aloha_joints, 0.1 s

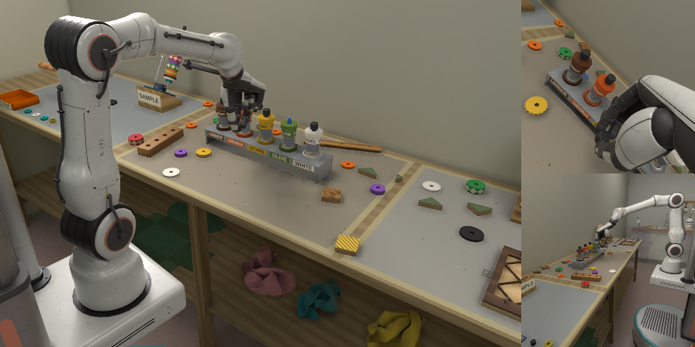R joints -12 1 107 -1 42 -26, 613 162 967, -1 1 -100, 93 36 0, 13, tips 21 48 177, 34 83 179, 8 82 177, -15 61 80, -31 59 72. Torso joints 375. Base. Camera -250 -747 1518, 63 59 -50, 69 -73 1
[-0.206, 0.012, 1.873, -0.009, 0.727, -0.458, 0.10, 0.021, 0.048, 0.177, 0.034, 0.083, 0.179, 0.008, 0.082, 0.177, -0.015, 0.061, 0.080, -0.031, 0.059, 0.072, 0.375, 0.000, 0.000, 0.000]

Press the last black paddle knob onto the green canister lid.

[-0.135, 0.100, 1.737, 0.016, 0.793, -0.564, 0.00, 0.023, 0.066, 0.171, 0.032, 0.072, 0.175, 0.008, 0.075, 0.174, -0.015, 0.062, 0.079, -0.030, 0.059, 0.072, 0.375, 0.000, 0.000, 0.000]
